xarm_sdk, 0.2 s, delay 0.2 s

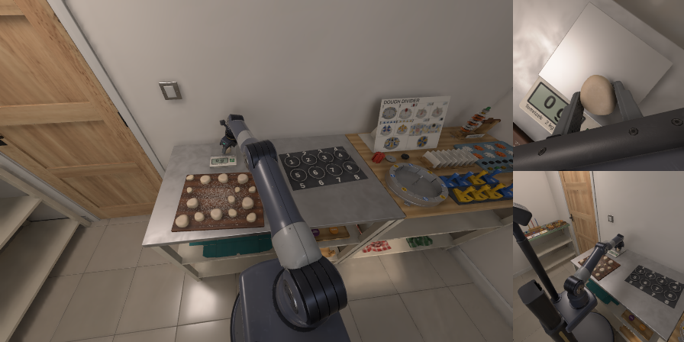R 794 178 52, 26 29 -92, 75 -66 0, 43. Base. Head -10 48. Camera 20 140 707, 66 -12 -75, -18 -98 0
arm.set_servo_cartesian([793.9, 177.6, 52.4, 179.9, -22.9, 49.0])
arm.set_gripper_position(332)
base.move(0.0, 0.0, 0.0)
head.move(-10.1, 48.1)

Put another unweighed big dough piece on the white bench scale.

arm.set_servo_cartesian([793.8, 177.7, 51.5, 179.8, -23.0, 48.9])
arm.set_gripper_position(448)
